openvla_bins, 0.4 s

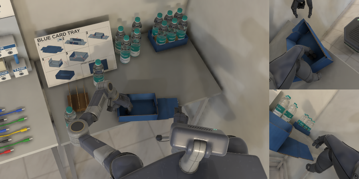R 226 146 1823, 4 -15 99, 15 -98 -16, 63, tips 15 8 124, 24 86 125, 6 86 125, -10 40 66, -22 39 59. L -76 118 1845, -19 54 82, -98 -3 -20, 52, tips 15 -14 124, 24 -81 125, 6 -81 125, -10 -40 66, -21 -39 59. Base. Camera 1635, 7 -54 -84

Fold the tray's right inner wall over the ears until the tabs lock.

129 120 158 143 130 128 166 128 128 128 128 128 128 128 128 128 128 128 128 128 128 128 128 128 128 128 128 128 147 128 128 128 129 129 129 128 128 128 128 128 128 128 128 128 128 128 128
